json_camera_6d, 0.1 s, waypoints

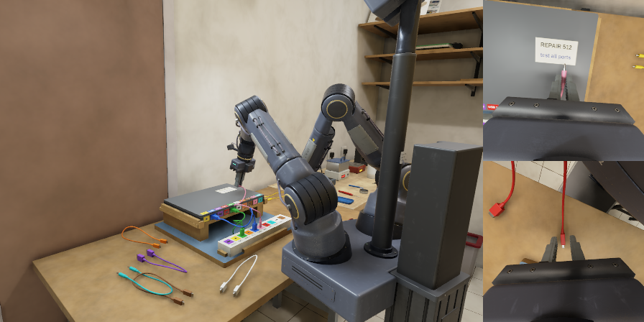R 261 268 1171, 15 98 16, -28 20 -94, 25. L -14 101 1372, -21 90 37, 68 -14 72, 9. Base. Camera 543, 2 -98 -21
{"right": {"position": [0.261, 0.268, 1.171], "rotation": [0.947, -0.095, -0.306, -0.283, 0.197, -0.938], "gripper": 0.025}, "left": {"position": [-0.014, 0.101, 1.372], "rotation": [-0.699, -0.405, 0.590, 0.684, -0.136, 0.717], "gripper": 0.009}, "base": [0.000, 0.000, 0.000]}

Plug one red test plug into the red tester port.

{"right": {"position": [0.262, 0.291, 1.178], "rotation": [0.932, -0.083, -0.352, -0.333, 0.185, -0.925], "gripper": 0.024}, "left": {"position": [-0.013, 0.101, 1.372], "rotation": [-0.705, -0.403, 0.583, 0.677, -0.138, 0.723], "gripper": 0.000}, "base": [0.001, 0.000, 0.000]}
